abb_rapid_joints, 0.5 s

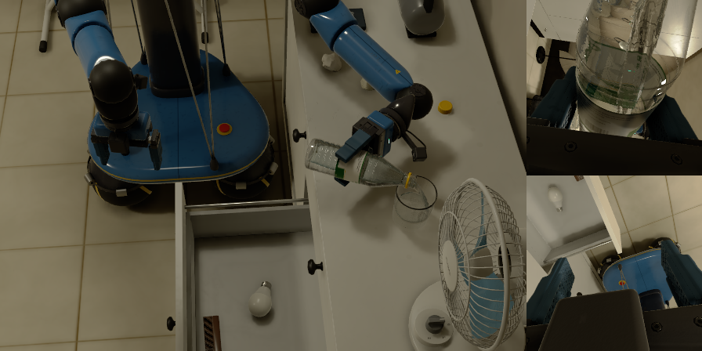R joints -17 57 58 0 -115 28, 680 -27 944, 0 0 -100, -19 -98 0, 94. L joints 34 44 42 -91 82 -6, 724 384 937, 67 -74 -2, -2 -4 100, 67. Torso joints 567. Camera 1577 177 2143, -57 3 -82, 7 100 -1
T_ROB_R: MoveAbsJ [-17.4,57.3,57.9,0.1,-115.1,28.5], vmax, fine, tool0;
T_ROB_R: g_MoveTo 94.0;
T_ROB_L: MoveAbsJ [34.0,44.5,41.9,-90.5,81.6,-6.2], vmax, fine, tool0;
T_ROB_L: g_MoveTo 66.5;
Set_torso [567.5];

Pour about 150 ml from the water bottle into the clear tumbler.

T_ROB_R: MoveAbsJ [-17.4,57.2,58.1,0.1,-115.2,28.5], vmax, fine, tool0;
T_ROB_L: MoveAbsJ [34.0,44.5,42.1,-90.5,81.6,-6.0], vmax, fine, tool0;
T_ROB_L: g_MoveTo 56.7;
